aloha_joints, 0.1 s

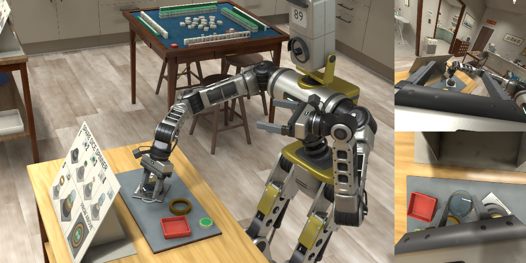R joints 68 26 -67 73 -123 81 35, 602 -147 90, 33 5 -94, 13 -99 0, 53. L joints 48 32 13 122 -83 84 3, 399 172 467, 44 -90 -7, -89 -44 13, 110. Torso joints 401. Base. Camera 1347 1124 1155, -52 -70 -49, -81 58 3
[0.832, 0.554, 0.220, 2.134, -1.454, 1.464, 0.056, 1.00, 1.194, 0.451, -1.162, 1.282, -2.153, 1.412, 0.615, 0.48, 0.401, 0.000, 0.000, 0.000]

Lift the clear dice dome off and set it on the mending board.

[0.832, 0.554, 0.220, 2.134, -1.453, 1.464, 0.055, 1.00, 1.149, 0.414, -1.188, 1.215, -2.188, 1.328, 0.595, 0.44, 0.401, 0.000, 0.000, 0.000]
